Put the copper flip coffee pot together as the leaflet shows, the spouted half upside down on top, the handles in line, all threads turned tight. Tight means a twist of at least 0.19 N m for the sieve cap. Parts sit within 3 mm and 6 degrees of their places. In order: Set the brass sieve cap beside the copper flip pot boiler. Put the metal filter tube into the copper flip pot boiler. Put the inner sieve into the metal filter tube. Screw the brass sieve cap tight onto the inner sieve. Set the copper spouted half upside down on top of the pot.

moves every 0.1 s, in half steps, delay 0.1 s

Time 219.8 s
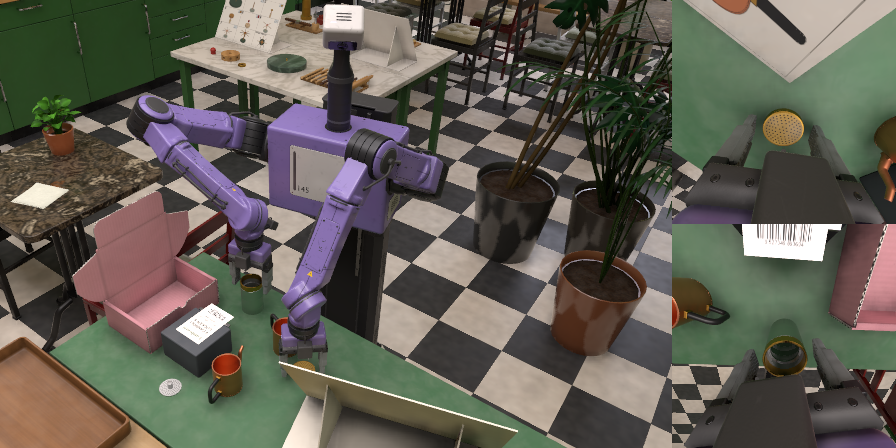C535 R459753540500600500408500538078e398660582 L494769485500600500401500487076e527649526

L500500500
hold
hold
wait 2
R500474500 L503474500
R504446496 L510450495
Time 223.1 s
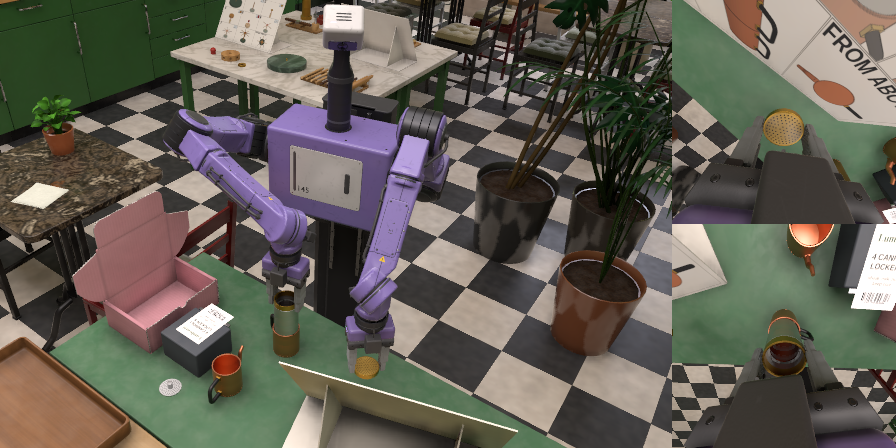C535 R484738505500600500408500538055e425659560 L529749471500600500401500487055e552635526

R500534500
R500536500
R499540501
R501544501
R500544500
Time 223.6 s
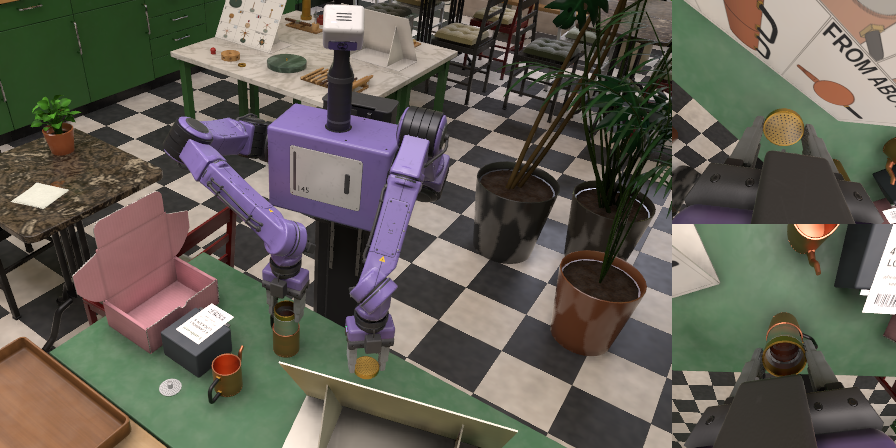C535 R484746505500600500408500538055e425663558 L529749471500600500401500487055e552635526

R500542500
R500528500
hold
hold
hold
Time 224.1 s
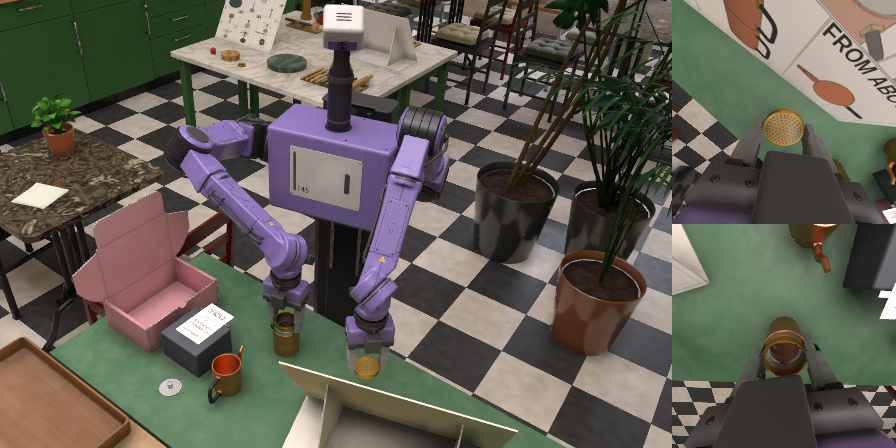C535 R484753505500600500408500538055e425666556 L529749471500600500401500487055e552635526

R500502500500500500517
hold
hold
hold
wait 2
R499484501e502486504
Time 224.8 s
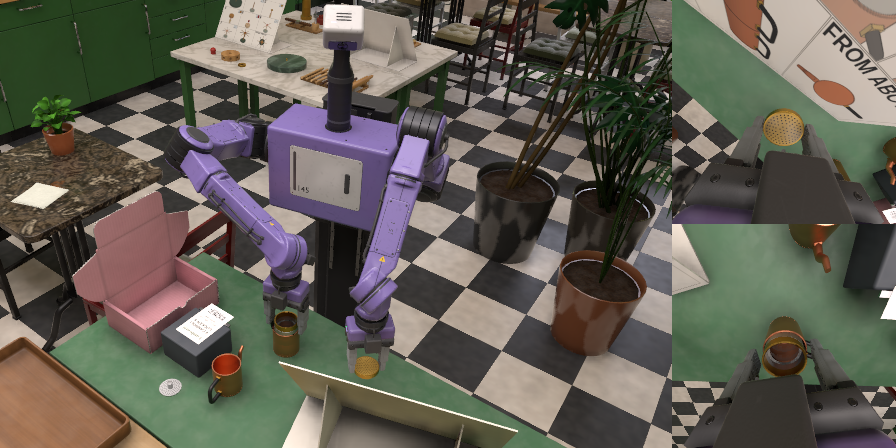C535 R484753505500600500408500538072e425666556 L529749471500600500401500487055e552635526

R499460501e498474511
R483440492e492466517
R458436478500502500500
R423448460500504500487
R394470445
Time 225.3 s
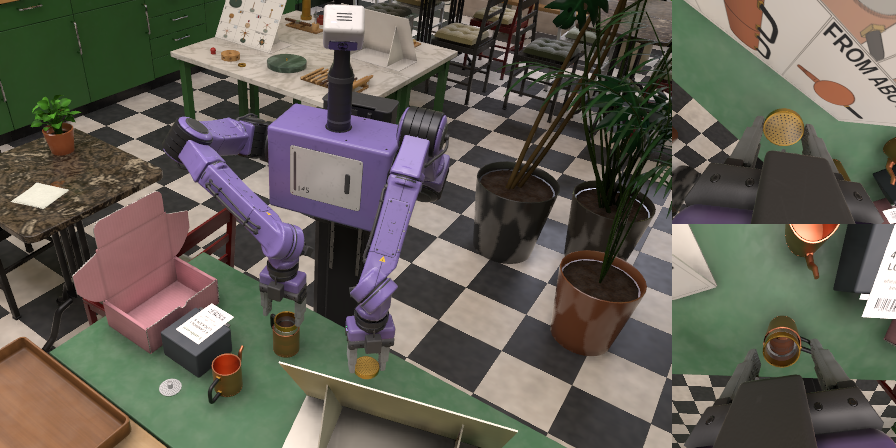C535 R481744504500600500408500539072e424661559 L529749471500600500401500487055e552635526

R373486435501504499487
R364496430500504500500
R361496427500506500487
R362498430500506503500
R362502430499506501500
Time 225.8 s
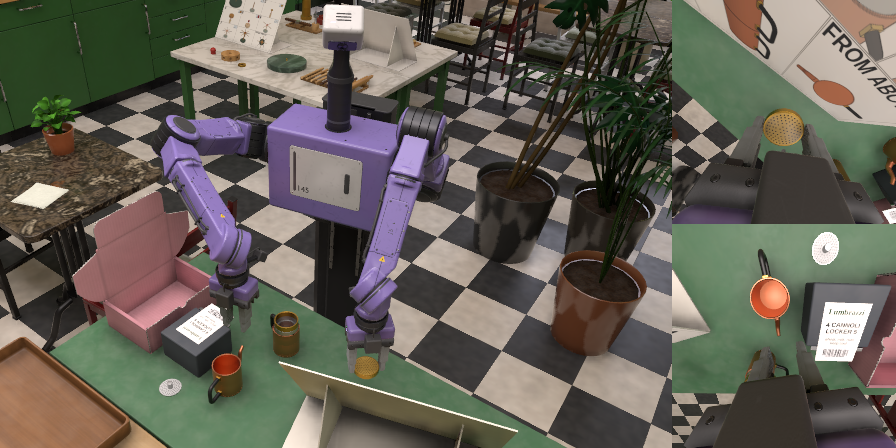C535 R451740488501600500409501542033e416664562 L529749471500600500401500487055e552635526

R363512431499506501500
R375532436
R399556448499504501500
R437552468
R472532486
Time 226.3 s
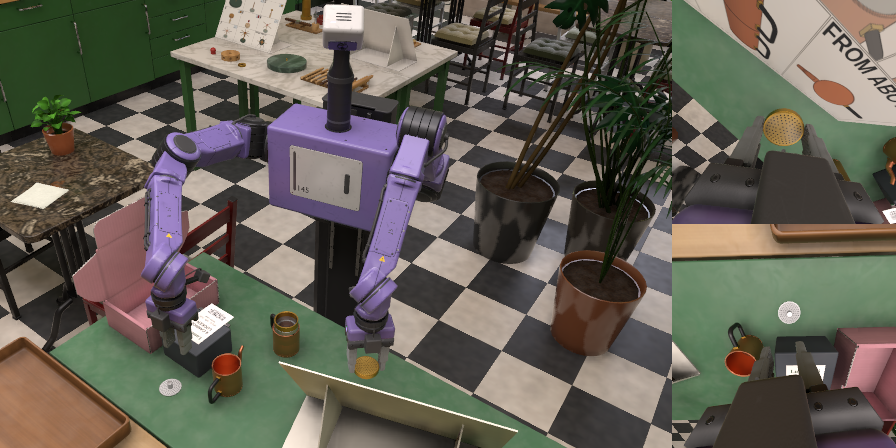C535 R425745476501600500411501545033e418674558 L529749471500600500401500487055e552635526

hold
hold
hold
hold
R495514493500522500500
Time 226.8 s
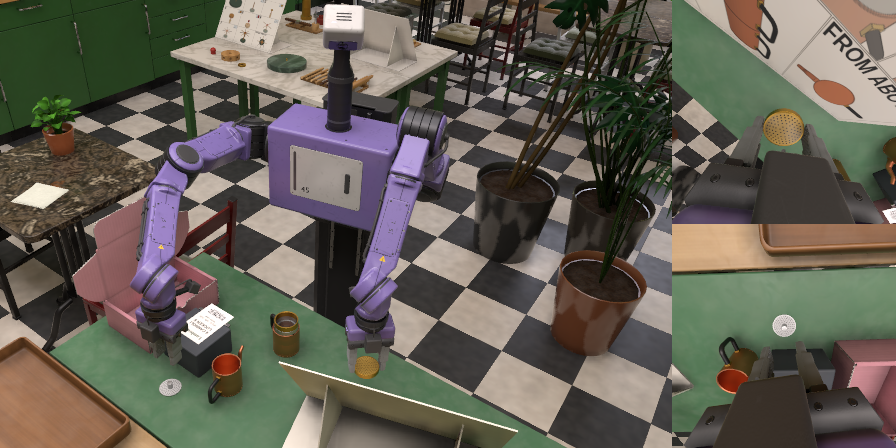C535 R422748474500600500411500546033e418677557 L529749471500600500401500487055e552635526

R492528491500542500500
R493538493501548501500
R496538496500540500500
R499526499500524500500
R500512500500512500500
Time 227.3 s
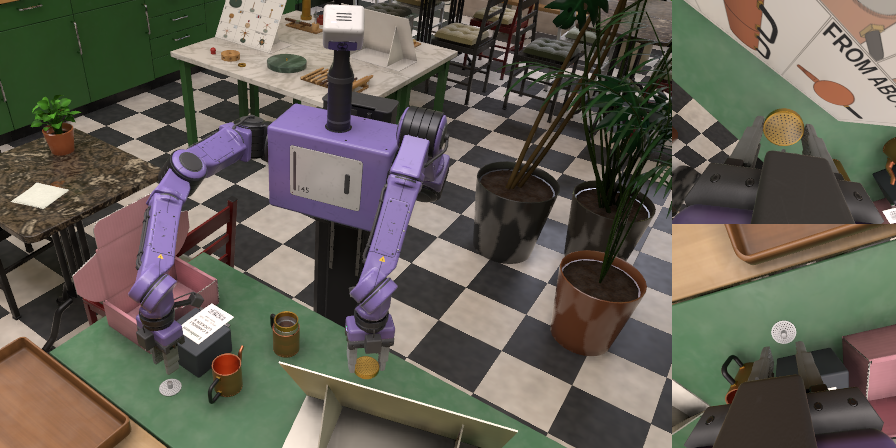C535 R421754473500600500425500566033e421681555 L529749471500600500401500487055e552635526

hold
hold
hold
R500520500
R500540503
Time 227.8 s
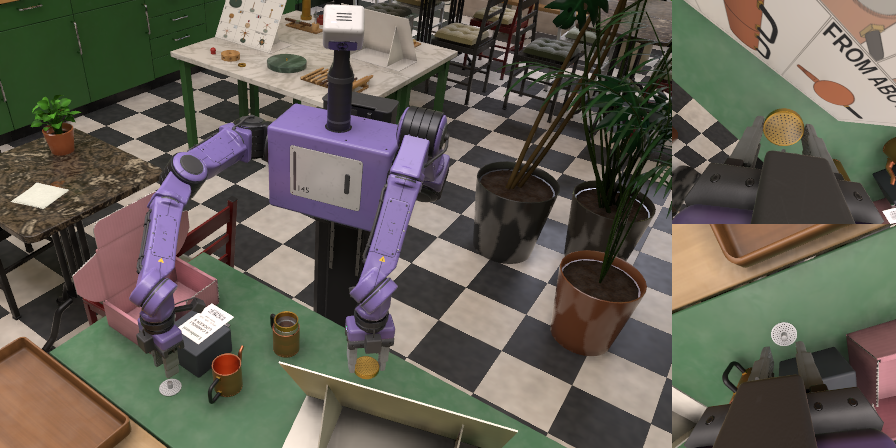C535 R421756473500600500428500570033e421683555 L529749471500600500401500487055e552635526

R500558503
R501560501
R500556500
R500548500
R500532500
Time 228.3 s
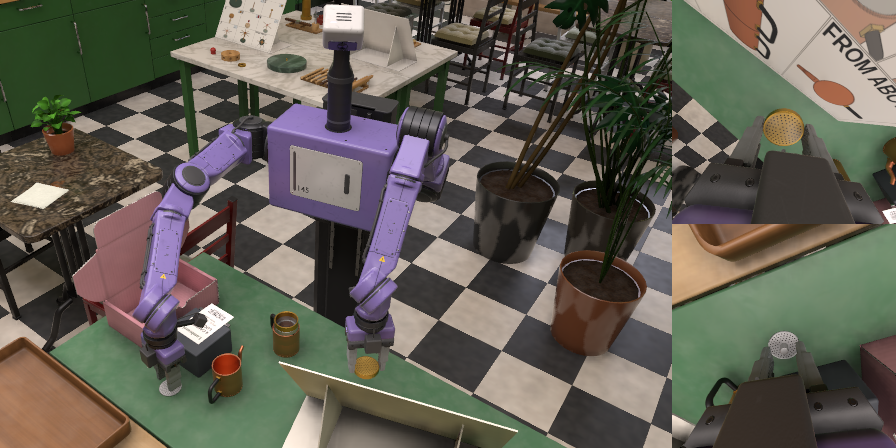C535 R421769473500600501428500570033e423690553 L529749471500600500401500487055e552635526

hold
hold
hold
R500500500497500500466
hold
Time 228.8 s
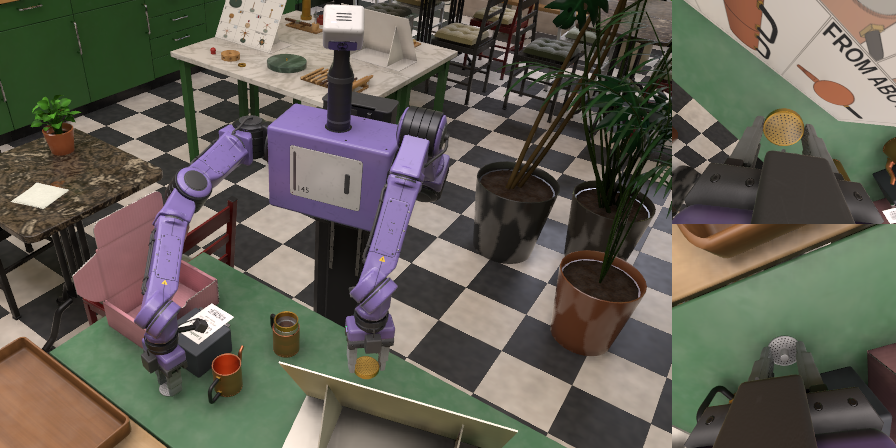C535 R421771473500600500428500570020e423692553 L529749471500600500401500487055e552635526

hold
hold
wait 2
R500474500
R500444500
R499406501
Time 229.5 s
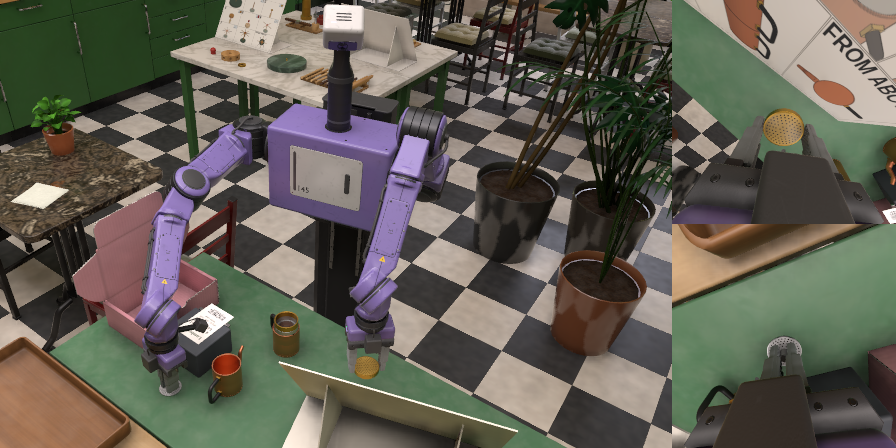C535 R421770473500600499428500570011e422691554 L529749471500600500401500487055e552635526

R503382505
R519374512
R542380522
R577406540
R605434556503500500500
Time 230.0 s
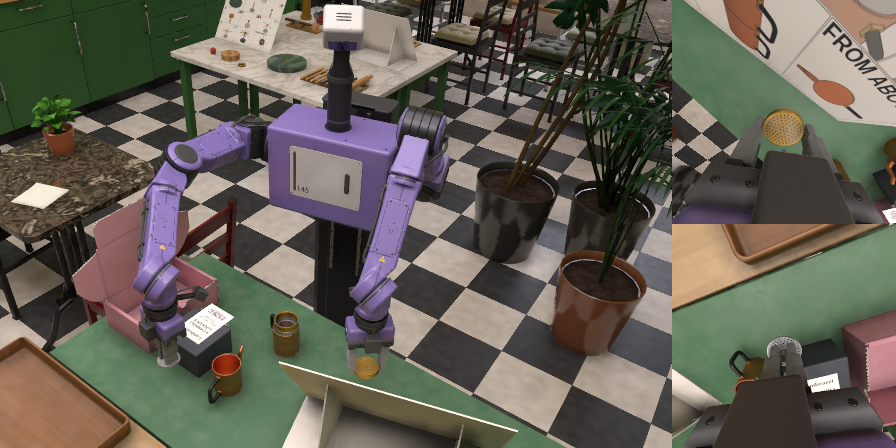C535 R425744475499600498428501570011e417672559 L529749471500600500401500487055e552635526

R626462567
R631478572
R634486572
R634490572
R636490570
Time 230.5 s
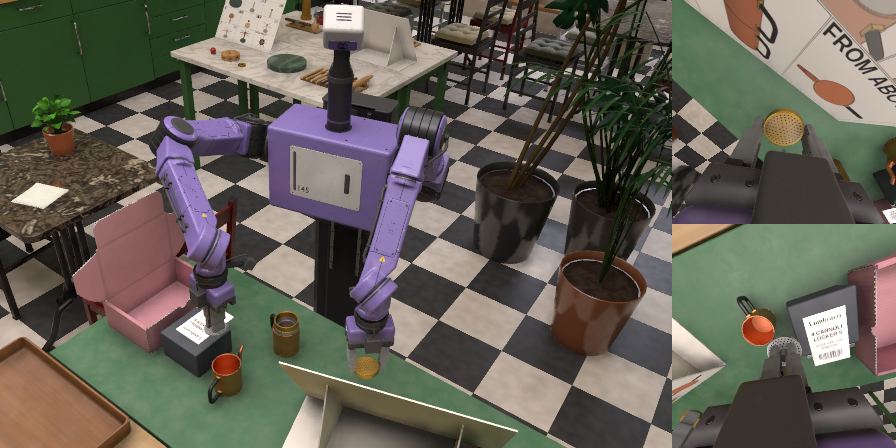C535 R449737488499600499428500570011e416663563 L529749471500600500401500487055e552635526

R636492570
R627496565
R611504559
R577518542
R547530526
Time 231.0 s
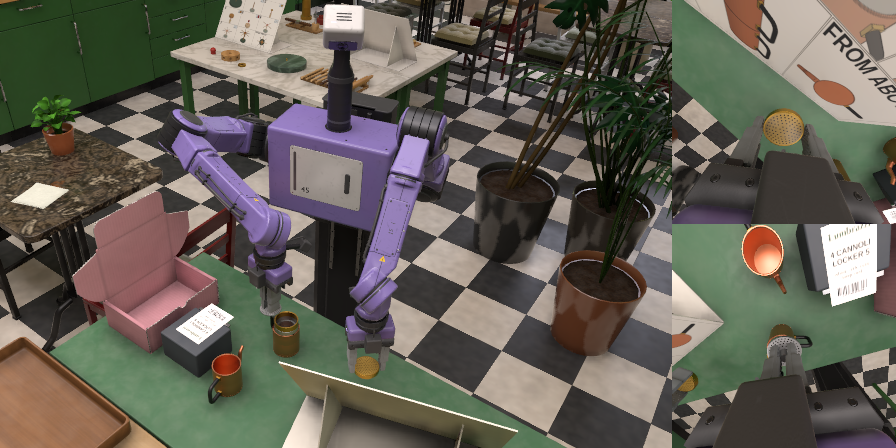C535 R477735502499600499428500570011e422658561 L529749471500600500401500487055e552635526

R519528512
hold
hold
hold
hold
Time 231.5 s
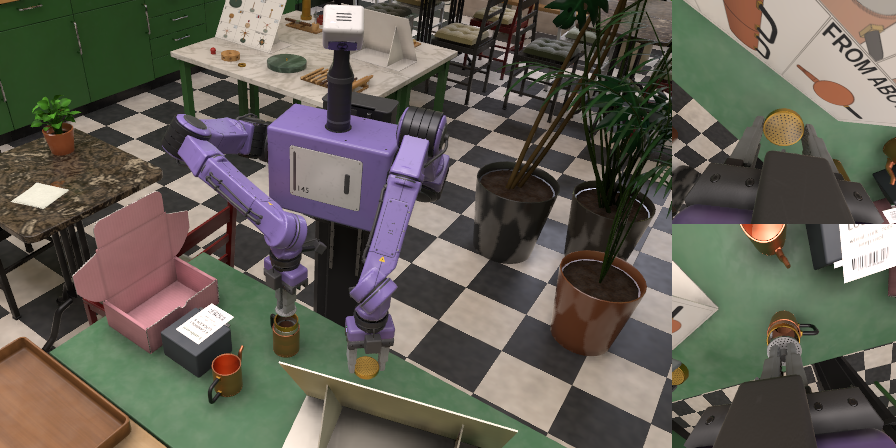C535 R483740505500600500428500570011e424660559 L529749471500600500401500487055e552635526

hold
hold
R500512497
R500526497
R501534499
R500532500
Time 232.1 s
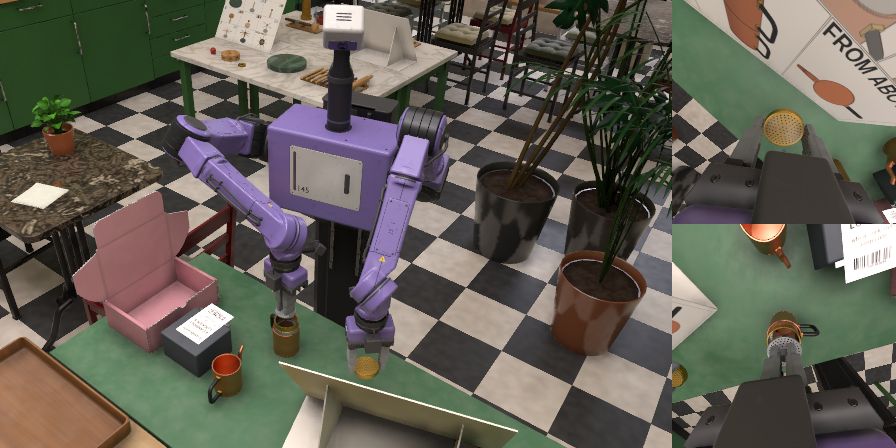C535 R483742505499600500428500570011e424662558 L529749471500600500401500487055e552635526

R500528500
R501528501
R501528501
R500528500
R500530500
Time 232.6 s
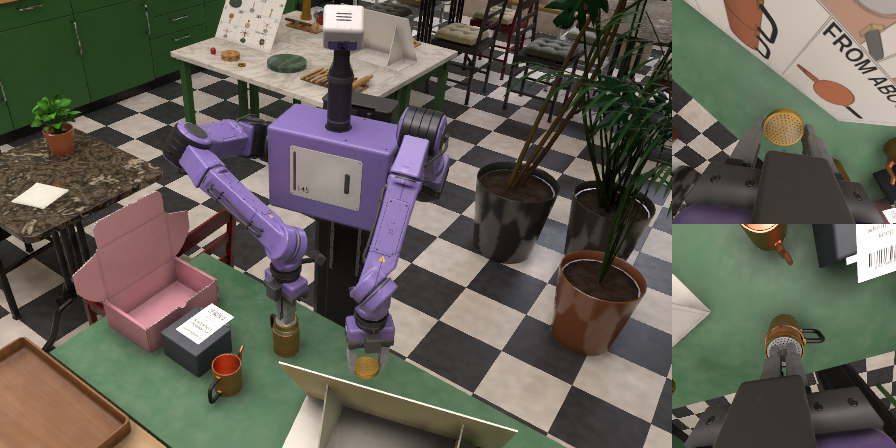C535 R484749505500600500428500570011e424665557 L529749471500600500401500487055e552635526

R500528500
R500518500
hold
hold
R499502501501500499510
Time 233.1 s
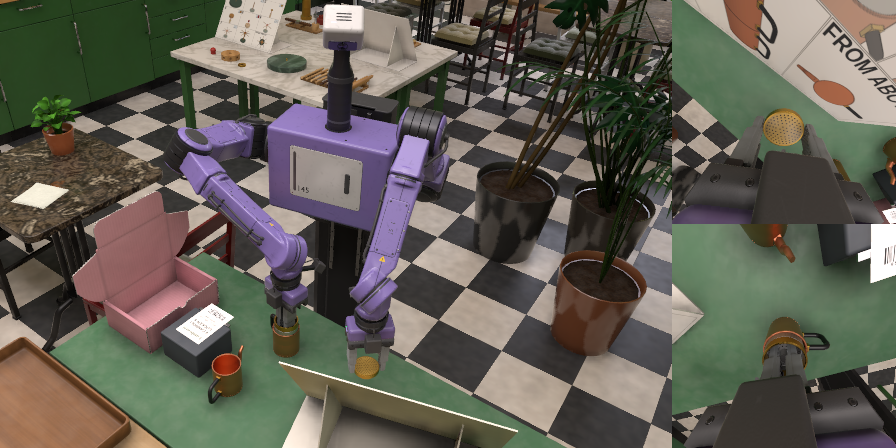C535 R484753505500600500428500570011e425667556 L529749471500600500401500487055e552635526

R499502501501500499505
hold
hold
hold
hold
R500494500
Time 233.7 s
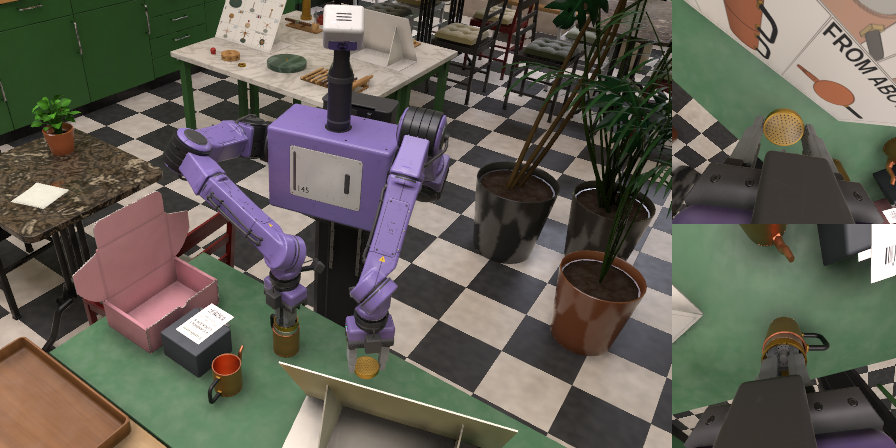C535 R483753505500600500428500570016e424667556 L529749471500600500401500487055e552635526

R500472500
R500444500
R495408503
R483380507 L497498503500498500500
R470362513 L482492514500488500500
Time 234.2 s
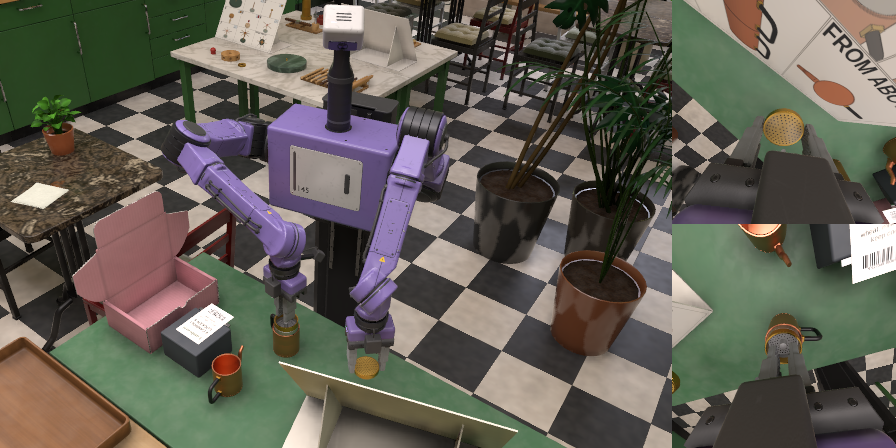C535 R482739505500600500428500570016e423660560 L529749471500600500401500487055e552635526

R453360520 L463486529500474500500
R438364528 L437476546500452500500
R423370533 L418468561500432500500
R412376539 L405462570500410500500
R405384541 L402462576500398500500e440482576
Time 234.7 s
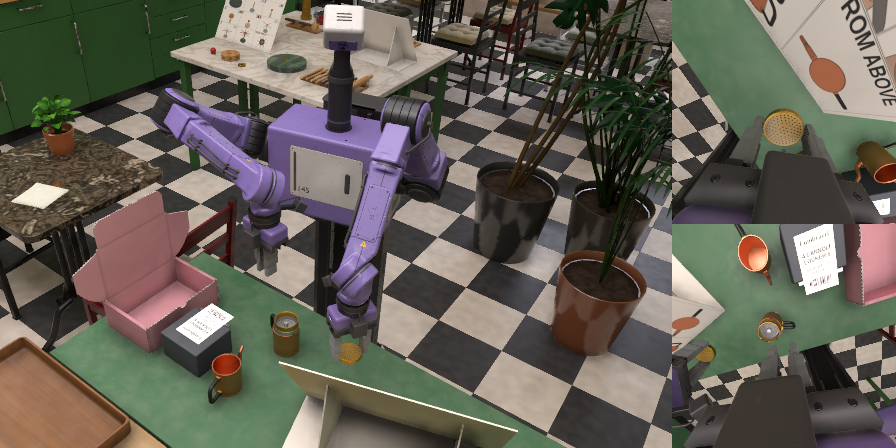C535 R469710511501600499428501570016e413647575 L516743481500600500414500449055e540631537

R405398541 L399462576501390501500e467484561
R409412539501500501500 L401462575501388501500e490484544
R425432530 L402462573501390501500e494486537
R445452523 L403464572500398500500e493490532
R468474512 L416474564500416500500e493494523
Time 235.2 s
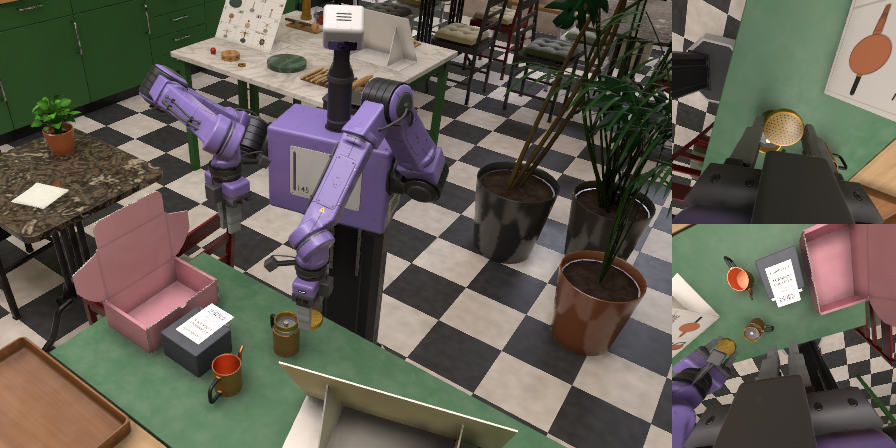C535 R452692519501600499428501570016e406642588 L496736496500600500473500404055e535628547

L431486551500436500500e492500512
R497498500 L457508534501456501500e487506502
L476524518500472503500
L491524508
L497512503500494500500
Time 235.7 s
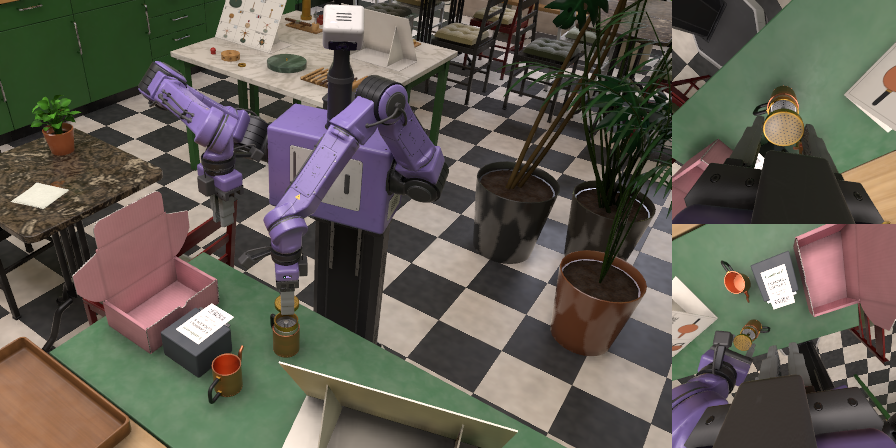C535 R449690520500600500428500570016e405642591 L484737505500600500514500401055e532629550

L500502500500498500500
L500498500
hold
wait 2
L500514500e502504486
L501526499e503508473
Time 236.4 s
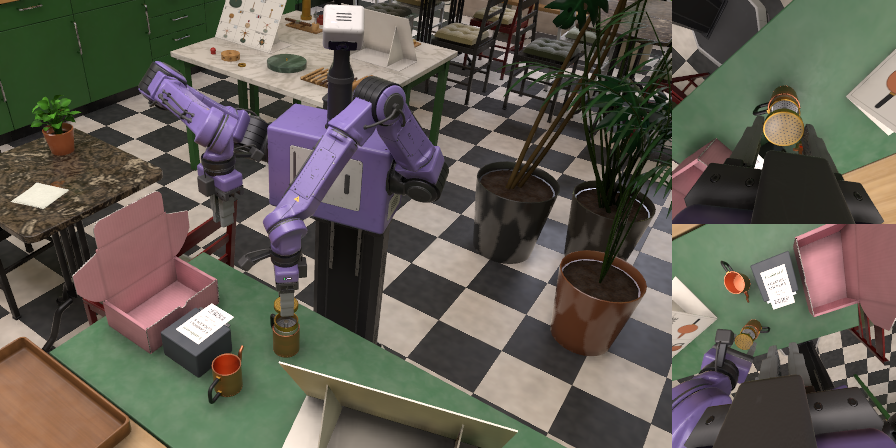C535 R449690520500600500428500570016e405642591 L484737505500600500515500401055e531629550

L501534499e500512473
L501530499e496512480
L500526500e495510485
L499524501e496510483
L499524501e498510482
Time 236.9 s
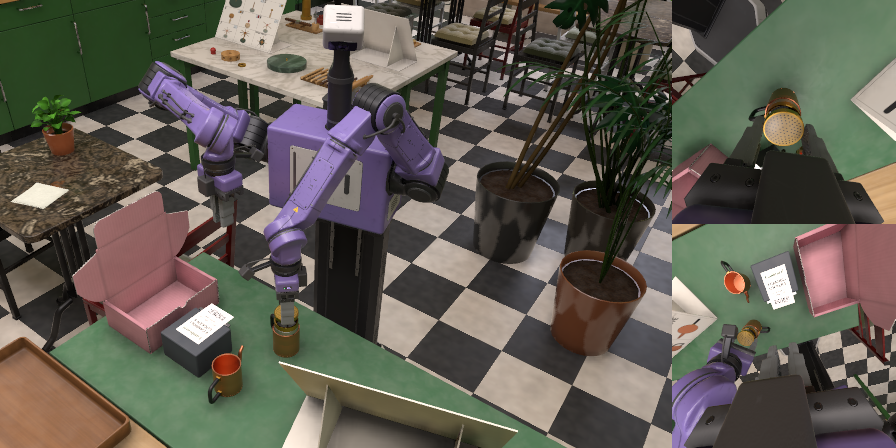C535 R449690520500600500428500570016e405642591 L484743505500600500515500401055e531631546

R500500500 L500522500500504500500e500510482
L500514500500528500500e510506477
L500510500500558500500
L500510500500594500500
L500510500503618500500
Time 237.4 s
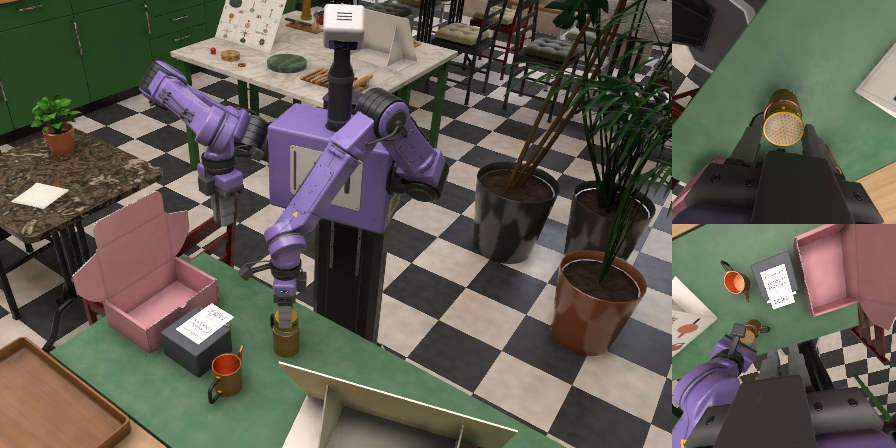C535 R449690520500600500428500570016e405642591 L484746505500600499493499400055e532633541

L500510500503632500500
L500508500503636500500
L500508500500636500500
L500508500500638500500
L500508500500638500500e544530442
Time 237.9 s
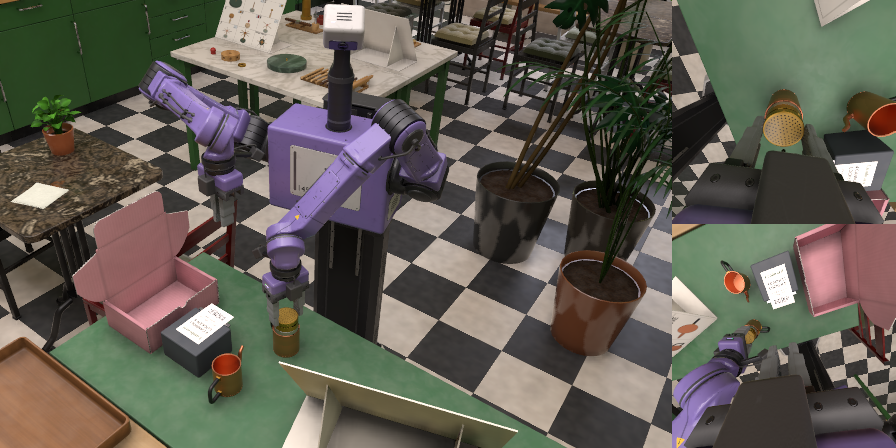C535 R449690520500600500428500570016e405642591 L484746505500600499408500461055e542636529

L500508500500638500500e546538439
L500508500501638499500e545542441
L500508500501638499500e541546445
L500508500501638499500e538548448
L500510500503638500500e537550453
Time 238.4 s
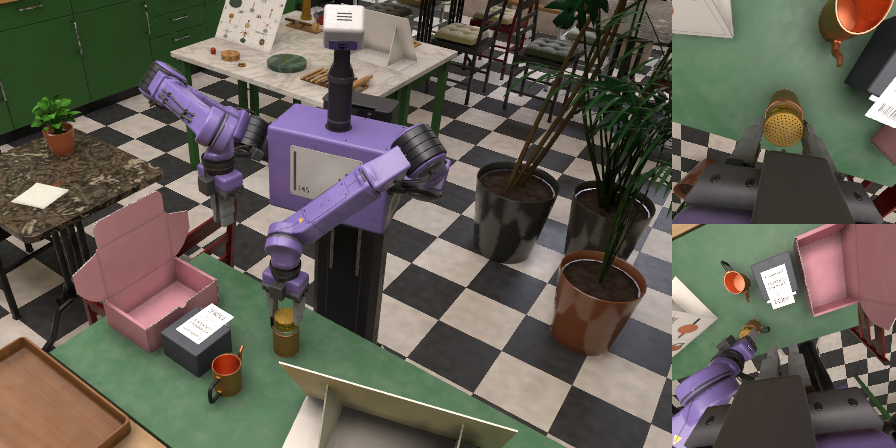C535 R449690520500600500428500570016e405642591 L483746505500600499421501561055e552644517

L500510500503638500500e534552456
L500510500500638500500e533554460
L500510500500638500500e531554463
L500510500500638500500e527554467
L500510500501638499500e524554470
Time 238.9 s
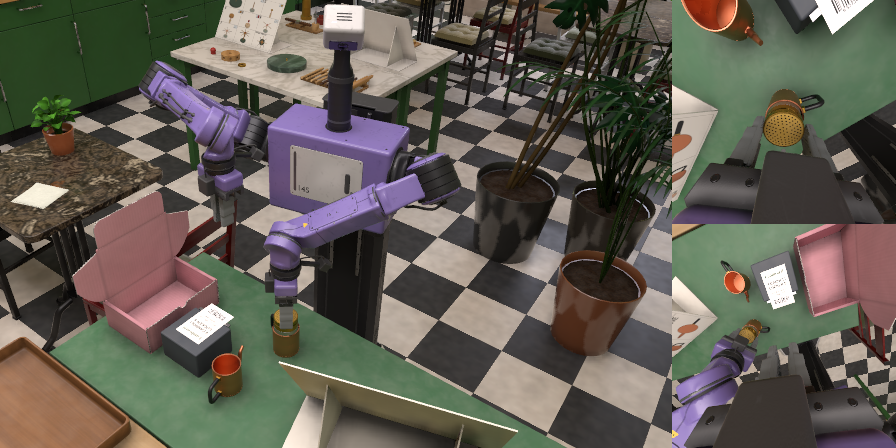C535 R449690520500600500428500570016e405642591 L484746505500600499503501600055e558653510

L501510501501638499500e521554473
L501510501501638499500e520554475
L500510503500638500500e517554478
L500510503501638499500e516556479
L501510501501638499500
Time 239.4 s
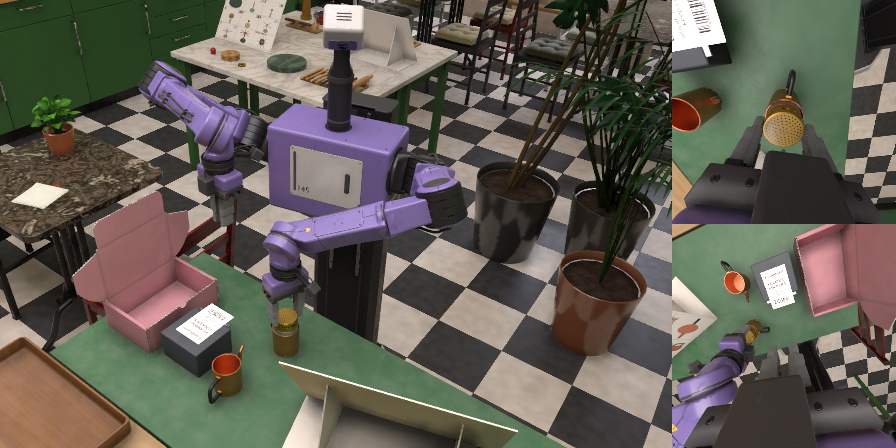C535 R449690520500600500428500570016e405642591 L483746505500600499593501538055e563666504

L501510501501638499500
L501510501501638499500e511546488
L501512501501638499500e508552488
L501512501501638499500e509552490
L501512501500638500500e508552491
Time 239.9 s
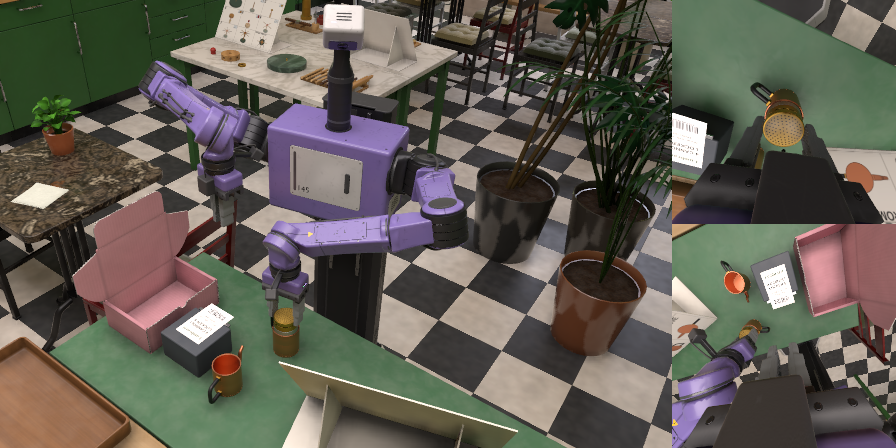C535 R449690520500600500428500570016e405642591 L483747505500600500585500447055e565674501

L501512501500634500500e508546494
Re503496503 L503512500501618499500e505542494
L503512500501596499500e503534497
L503512500501562499500e501522499
Le501516499
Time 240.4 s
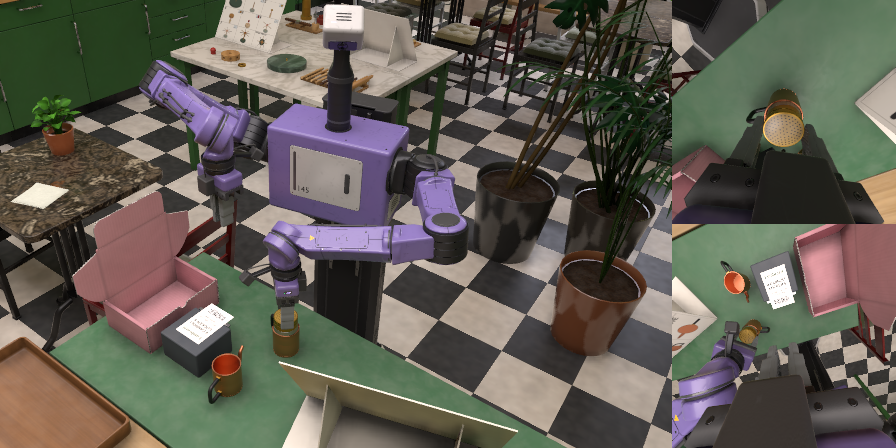C535 R449690520500600500428500570016e406641591 L483747505500600500512500401055e567682500

hold
hold
hold
L503508500501502499513
L503504500
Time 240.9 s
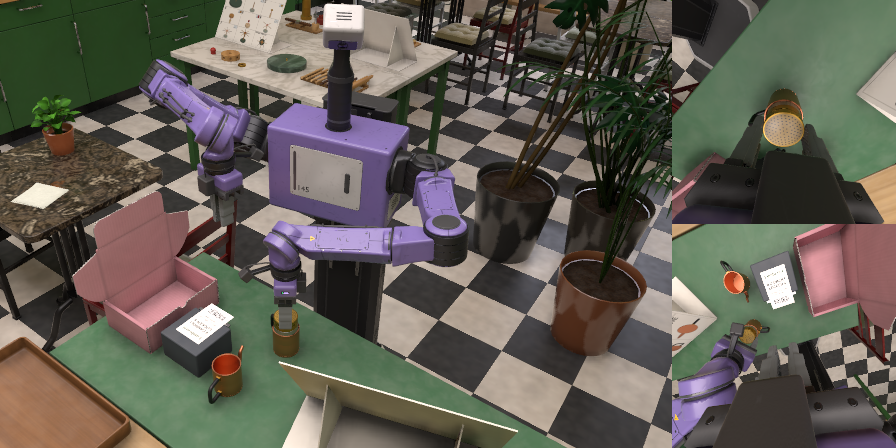C535 R449690520500600500428500570016e406641591 L483747505499600500505500400055e567684500

L500496500
L500486500500496500500
L500480503500472500500
L501478501499442499500
L500482500500406500500e497458506
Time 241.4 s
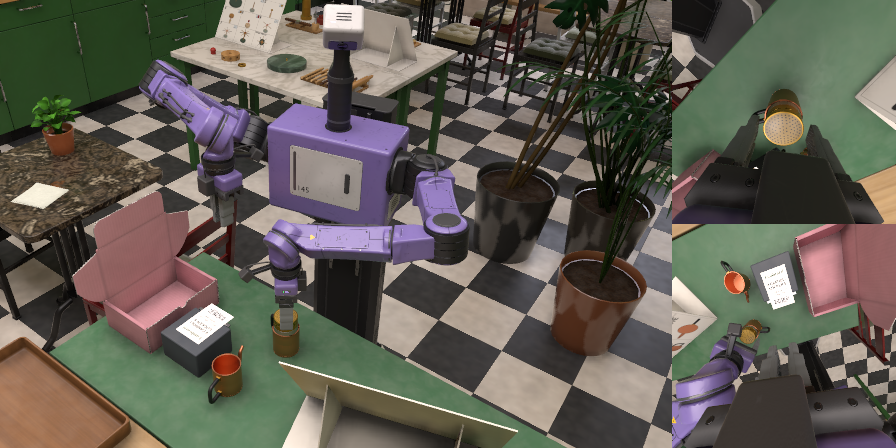C535 R449690520500600500428500570016e406641591 L484745505500600500513500401068e567682500

L500490500500382500500e495460506
L500498500500370500500e493460507
L500500500500366500472
L500500500500364500500e491456510
L500498500500364500500
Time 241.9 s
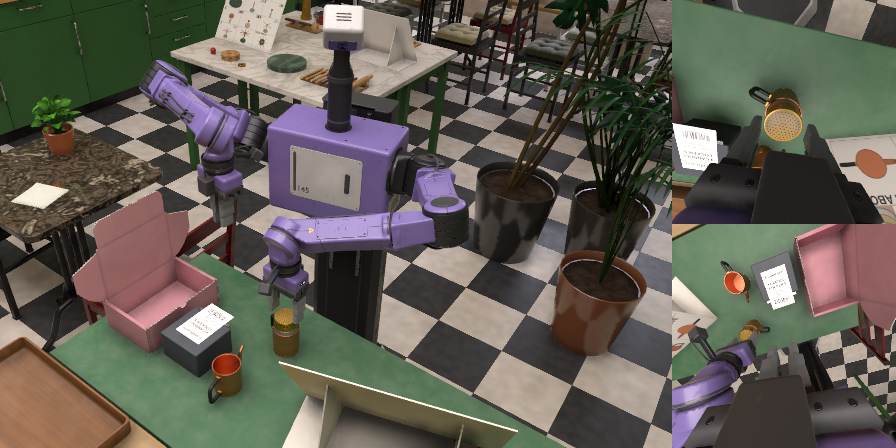C535 R449690520500600500428500570016e406641591 L484743505500600500587500450045e566673502

L500500500500364500500e488456513
L500500500500364500500
L500500500500364500500e485456516
L500498500500364500500
L500500500500364500500
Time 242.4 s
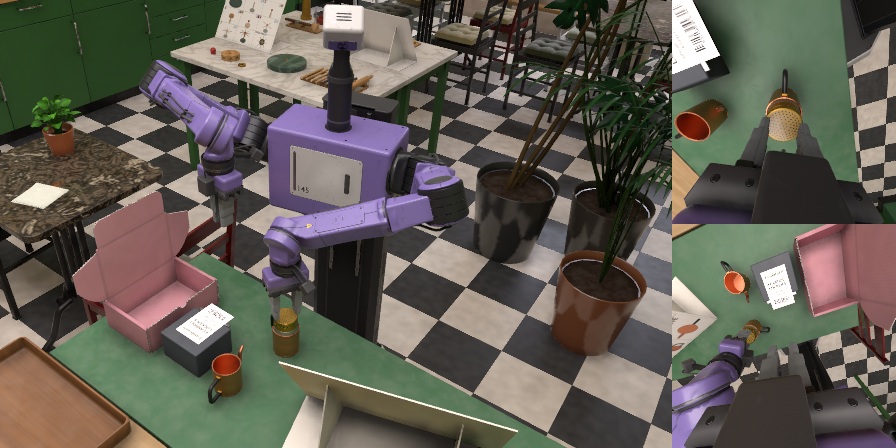C535 R449690520500600500428500570016e406641591 L484743505500600500580500560040e563661506

L500500500500364500500e479450527
L500500500501364499500
L500498500501364499500e476454530
L500498500500364500500
L501500501500364500500e472454534
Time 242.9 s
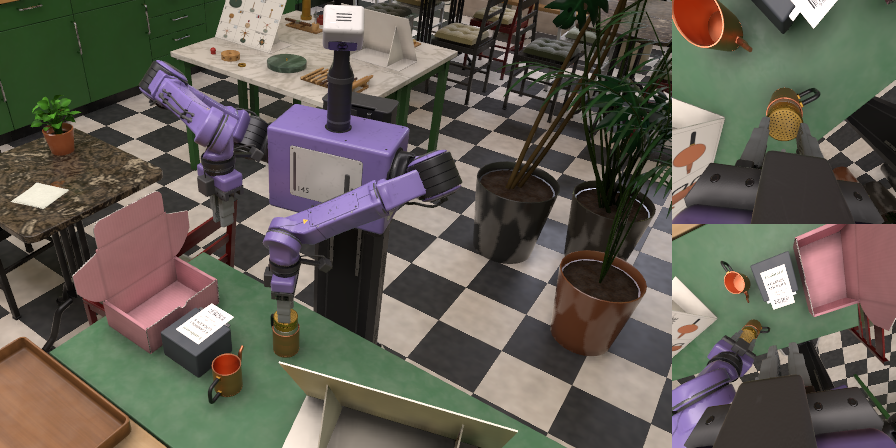C535 R449690520500600500428500570016e406641592 L483743505500600500488500599040e557649512

L501500501500364500500
L500500500500364500500
L500498500500364500500e463458547
L500498500500364500500
L500498500500364500500
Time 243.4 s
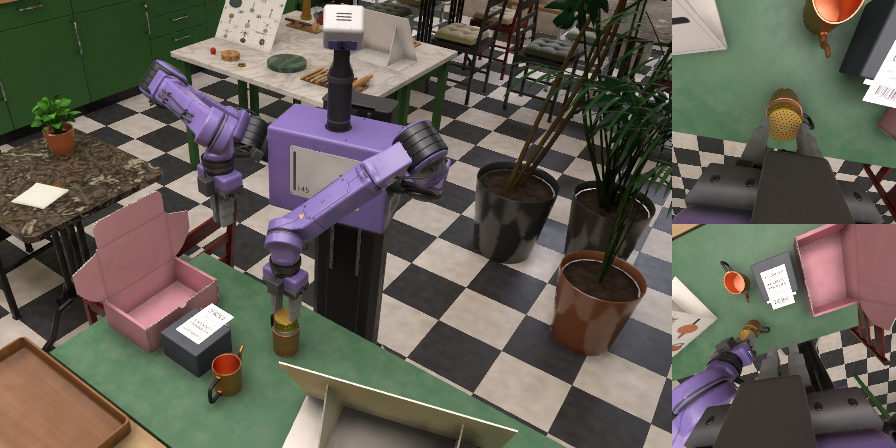C535 R449690520500600500428500570016e406641591 L483743505500600500412500548040e551641520

L500500500500366500500e457468551
L500500500500366500500
L500500500500364500500
L500500500500364500500e456482555
L500500500500364500500
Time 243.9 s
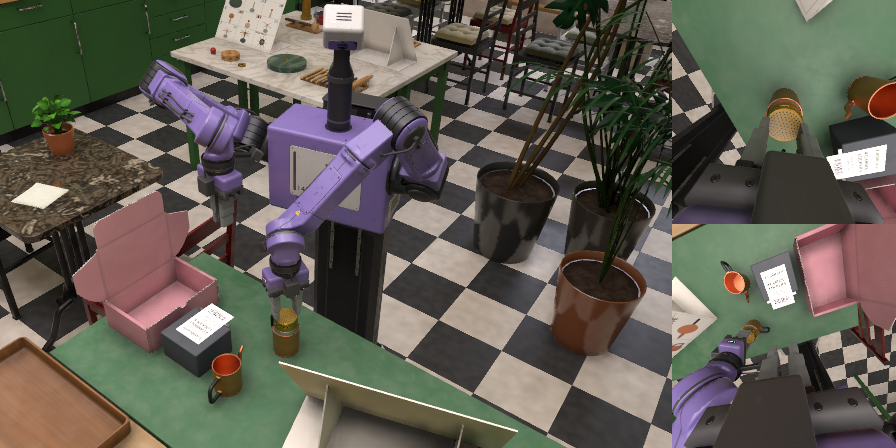C535 R449690520500600500428500570016e406641591 L484743505500600500421500439040e539633535

L500500500500366500500
L500500500500368500500e458492553
L500500500500384500500
L500500500500406500500e481498521
L501506499499442499500
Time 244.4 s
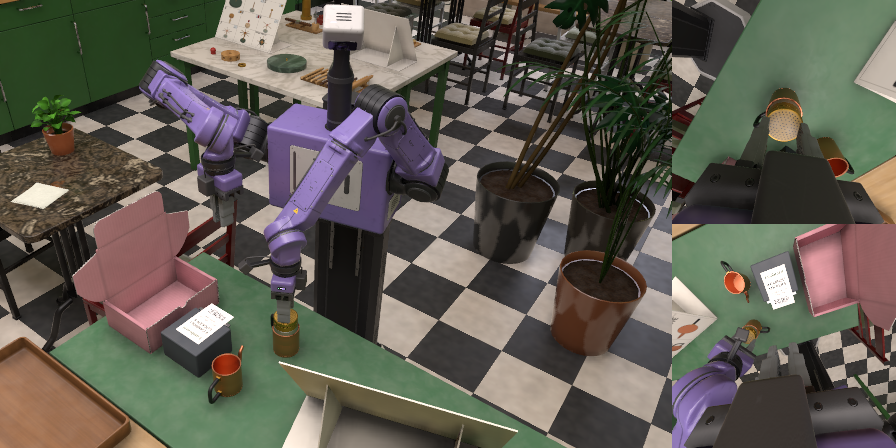C535 R449690520500600500428500570016e406641591 L484743505500600500496500400040e532632544

L500512500
L500516500e497508492
L500514500500504500500
L500512500500528500500
L500512500500558500500
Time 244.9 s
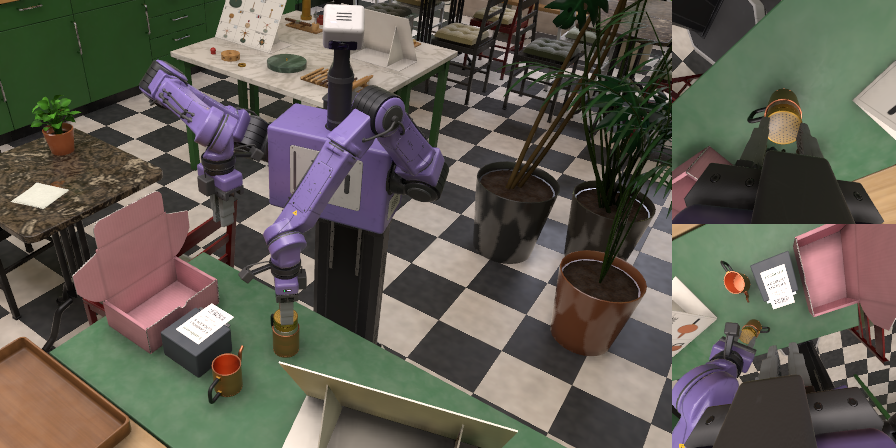C535 R449690520500600500428500570016e406641591 L484745505500600500511500401040e531633543

L500512500500594500500
L501512501500618500500
L501512501501634499500e542514441
L501512501501638499500e542518441
L501512501503640500500e539520444
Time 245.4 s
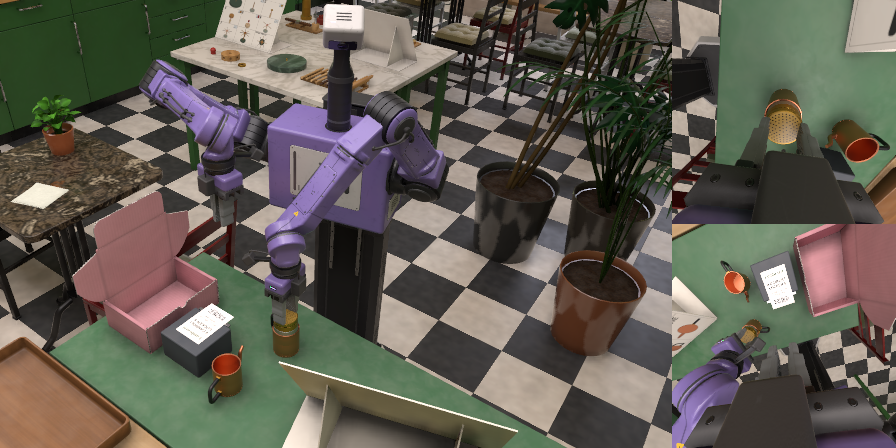C535 R449690520500600500428500570016e406641591 L483745505500600499432500426040e539634534

L501512501503640500500e540524447
L501512501501640499500e541530442
L501512501501638499500e542536441
L501512501501638499500e544540442
L501512501503638500500e542544444
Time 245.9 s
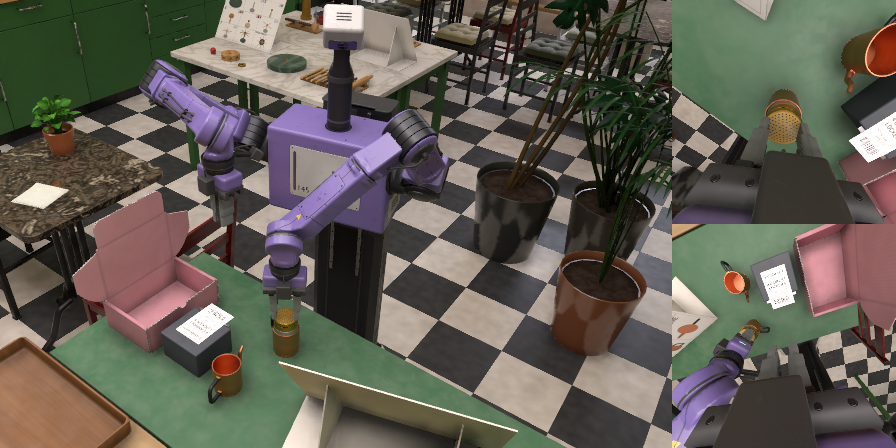C535 R449690520500600500428500570016e406641592 L483745505500600499402500522040e548639523

L503512500501640499500e540546447
L503512500501640499500e537550450
L503512500500640500500e536552454
L503512500500638500500e533554457
L503514500501638499500e530556460
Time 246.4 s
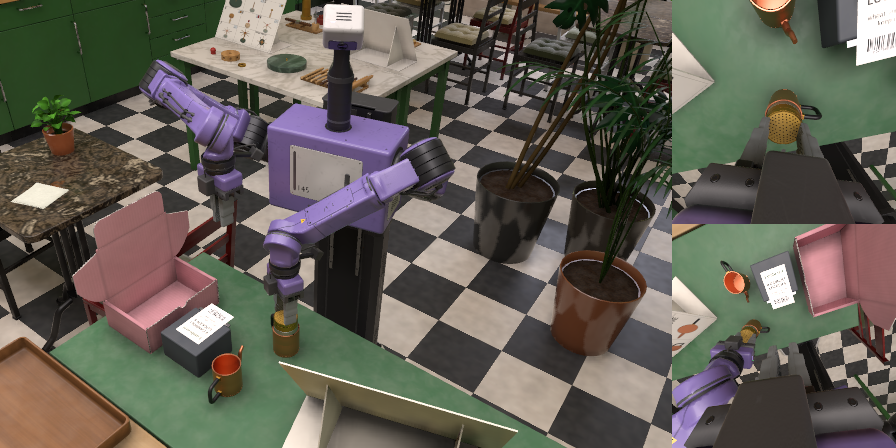C535 R449690520500600500428500570016e406641592 L483745505500600500461500592040e555647514

L503516500501638499500e525558463
L503518500501638499500e524558468
L503518500500638500500e521558470
L504520498500640500500e520558472
L503522497501640499500e517558475
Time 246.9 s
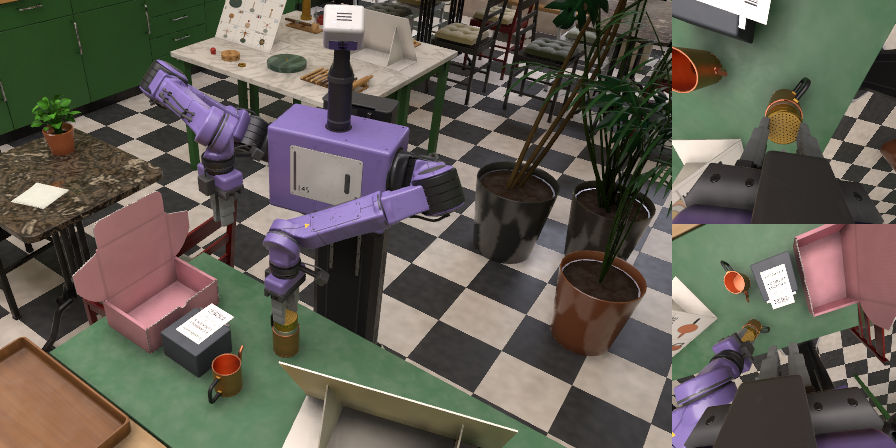C535 R449690520500600500428500570016e406641592 L483745506500600500560501580040e561658507

L501524499501640499500e513562477
L501526499500638500500e513562479
L501526499500638500500e513558482
L501526499500638500500e511556485
L501526499501638499500e509556487
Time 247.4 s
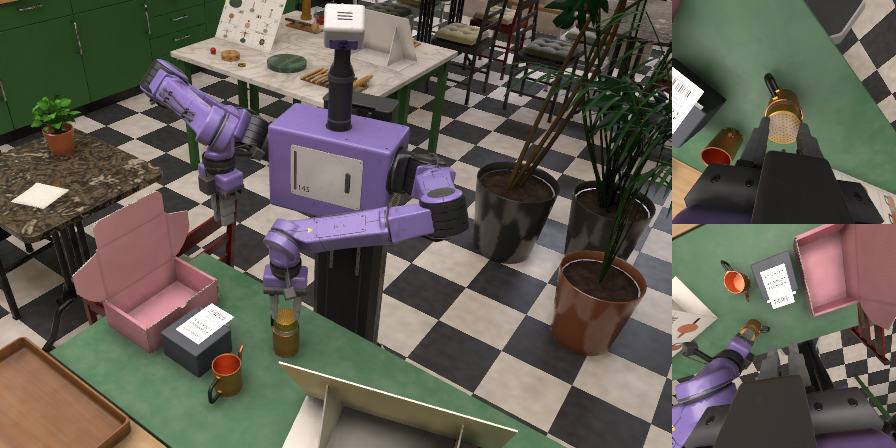C535 R449690520500600500428500570016e406641591 L483745505500600499599500487040e564669503

L501526499501638499500e508558488
L501526499501638499500e509558490
L501526499501636499500
L501526499501620499500
L500526500501598499500
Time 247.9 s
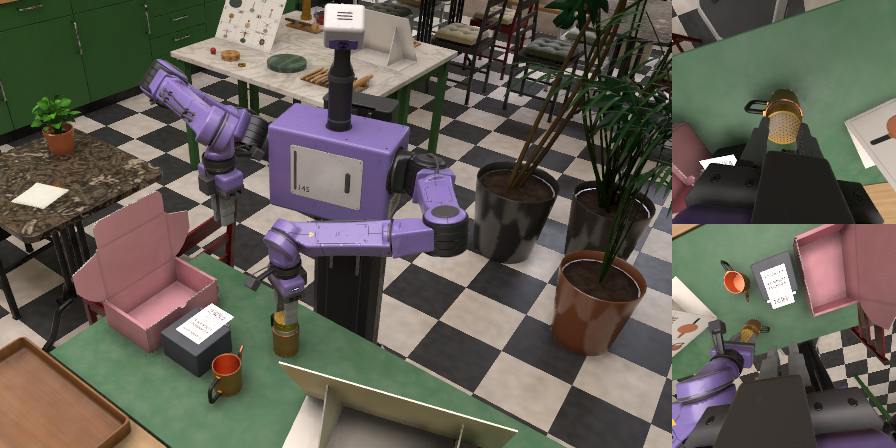C535 R449690520500600500428500570016e406641591 L483745505500600499539499408040e566678501

L501526499501562499500
hold
L503526500501512499500
hold
hold
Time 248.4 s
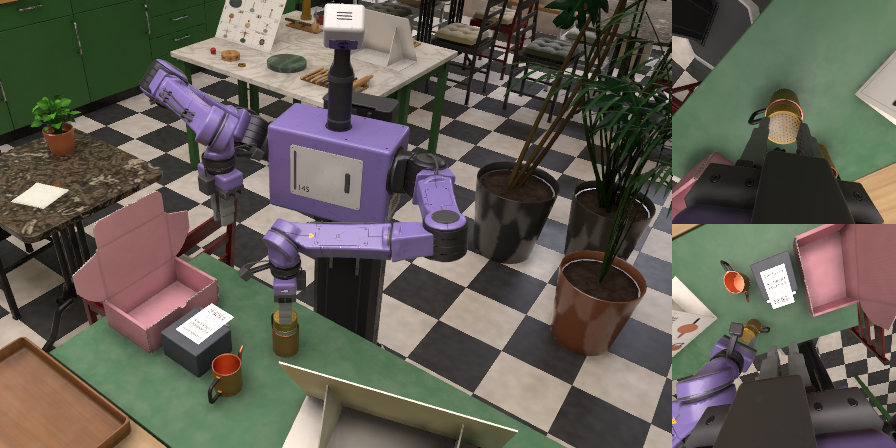C535 R449690520500600500428500570016e406641591 L483745505500600500505500400040e566681500

L503502500500502500500e506506500
L501480496500496500500e504492501
L486458482500474500500e489476503
L468444466500448500515e471460506
L448458451500420500500e445464507
L433480437500402500529
